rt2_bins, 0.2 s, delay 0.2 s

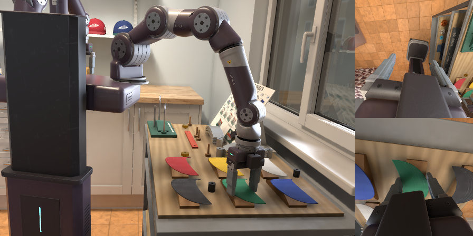R -141 -585 49, 0 0 -100, -52 85 0, 66. L 391 130 290, 0 0 -100, 0 -100 0, 94. Base. Camera -1018 -489 455, 97 11 -24, 13 -99 6

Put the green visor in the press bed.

0 140 137 145 128 128 144 103 128 128 128 128 128 128 0 128 128 128
